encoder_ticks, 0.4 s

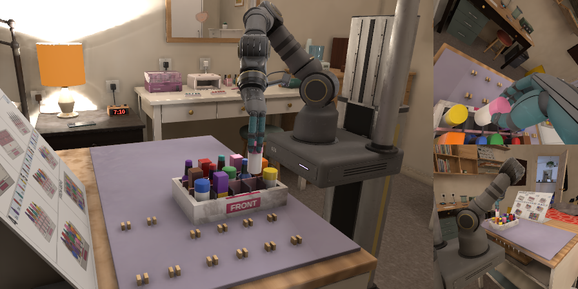R joints 51 43 93 117 -44 33 -2, 414 243 152, 2 4 -100, 48 88 5, 25, tips 13 27 105, 19 66 108, 3 64 108. Torso joints 471. Base. Camera 767 843 377, -38 -87 -32, -92 40 2
2625,2535,3103,3376,1550,2421,2021,25,13,27,105,19,66,108,3,64,108,471,0,0,2048

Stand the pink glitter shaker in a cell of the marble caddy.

2569,2530,2979,3427,1498,2292,2042,10,13,34,103,19,62,107,2,61,108,471,0,0,2048
